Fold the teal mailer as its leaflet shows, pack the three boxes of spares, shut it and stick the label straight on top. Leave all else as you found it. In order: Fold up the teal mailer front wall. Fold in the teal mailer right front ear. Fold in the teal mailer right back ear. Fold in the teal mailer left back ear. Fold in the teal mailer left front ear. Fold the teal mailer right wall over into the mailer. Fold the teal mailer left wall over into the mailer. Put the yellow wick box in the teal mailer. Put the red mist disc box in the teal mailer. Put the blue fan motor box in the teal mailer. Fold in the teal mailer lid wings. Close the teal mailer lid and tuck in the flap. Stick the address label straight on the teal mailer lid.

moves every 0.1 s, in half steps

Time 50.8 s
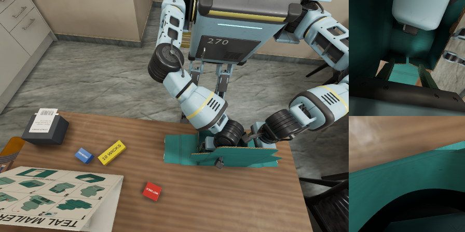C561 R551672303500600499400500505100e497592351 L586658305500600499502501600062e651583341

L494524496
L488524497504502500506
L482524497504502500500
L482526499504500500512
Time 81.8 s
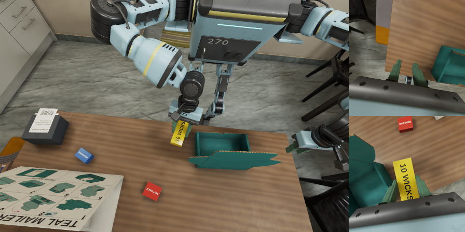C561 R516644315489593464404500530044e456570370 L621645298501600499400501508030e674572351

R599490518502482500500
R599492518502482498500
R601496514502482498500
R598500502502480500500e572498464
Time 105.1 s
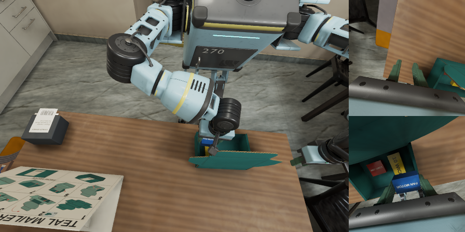C561 R544647308499600500400499510059e475574335 L621645287501600499400501502030e670572343

R603502510500492498500
R601500508498492500500
R581500507498492500500e572500492
R556500505
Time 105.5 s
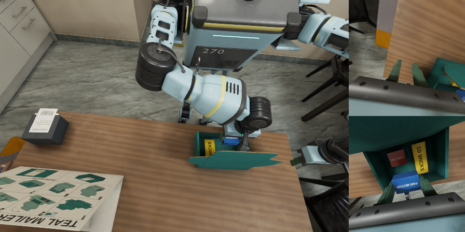C561 R565648310499600500400499504059e493576332 L621645287501600499400501502030e670572343

R528500502500498498500
R508500502
hold
hold
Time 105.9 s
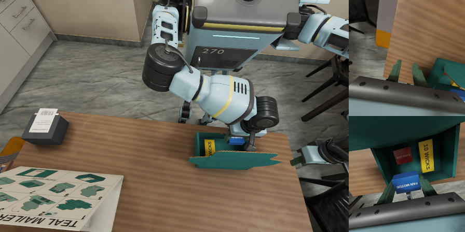C561 R568648310500600500400500503059e496576331 L621645287501600499400501502030e670572343

R500536500
R500574500
R500588502
R500580500
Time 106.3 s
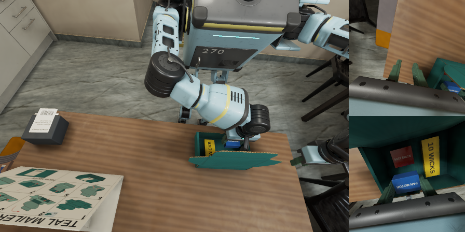C561 R568660310500600500400500503059e498583331 L621645287501600499400501502030e671572343

R500564500
R500546500500500500511
R500524500
hold
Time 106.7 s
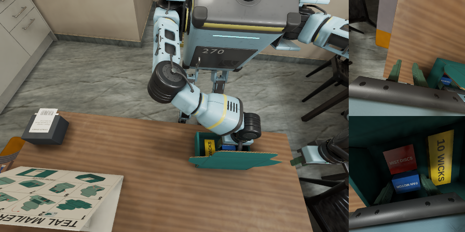C561 R568671310500600500400500503070e499590331 L621645287501600499400501502030e671572343

hold
hold
hold
R500456500e496468500 L494492500494510506518
R498414500e488444501 L488486501489520513500
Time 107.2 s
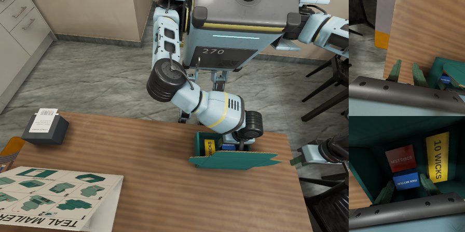C561 R568664310500600500400500503070e499587331 L620644286498600497400498507038e671572344

R494396500502504498500e478440503 L486480501487524515500
R484404503504508496480 L486482501487524513500
R468410500507516490500 L486480499487524513500
R452424503513522485500 L486484501487524515500
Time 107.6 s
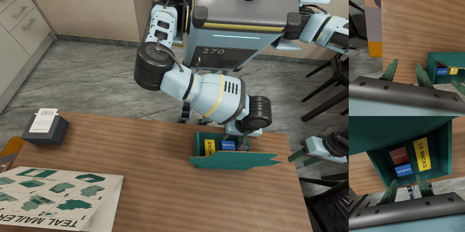C561 R563644310506600504401506512050e490576332 L617640287486598488404489525048e677572348

R446438503515526483500 L486482499487524515500
R444450505515528481500 L486482499487524515500
R444456505515528481500 L486484501489524513500
R442456503515528481500 L488482501489524513500
